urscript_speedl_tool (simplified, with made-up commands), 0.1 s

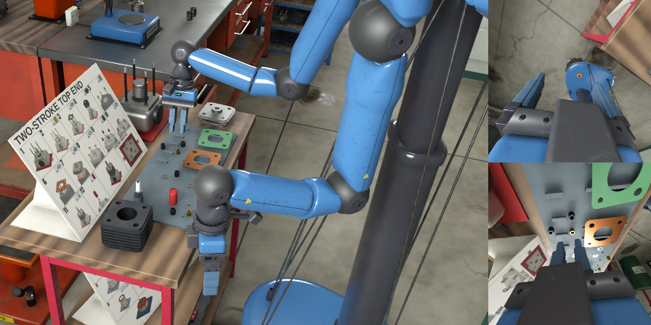R -124 890 1395, -4 96 -29, 99 0 -14, 21. L -3 849 799, 0 100 0, -13 0 99, 94. Base. Camera 1775, 5 58 81, 100 -8 0

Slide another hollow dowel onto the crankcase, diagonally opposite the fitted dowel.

right: speedl(in_tool([-0.005, 0.026, 0.041, 0.22, -0.03, 0.68]), a=5)
right: rq_move(199)
left: speedl(in_tool([0.000, 0.000, 0.000, 0.00, 0.00, 0.00]), a=5)
left: rq_move(0)
set_base([0.000, 0.000, 0.00])
